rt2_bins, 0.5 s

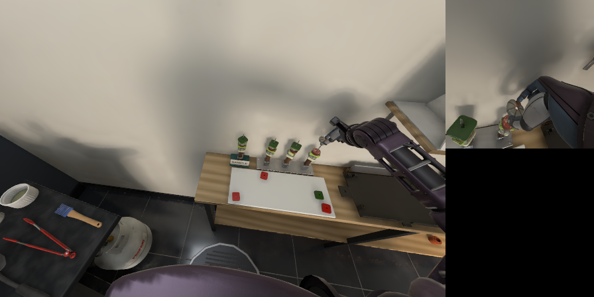R 556 -325 217, 21 27 -94, 82 -58 2, 19, tips 12 17 104, 13 60 105, 6 38 52, -9 35 47, -18 36 43. Base. Head 8 52. Camera 126 8 648, 61 9 -79, 14 -99 0

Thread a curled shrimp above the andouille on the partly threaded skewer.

0 128 128 100 128 128 128 241 129 128 129 128 128 128 128 128 128 128 128 128 128 128 128 128 128 128 128 128
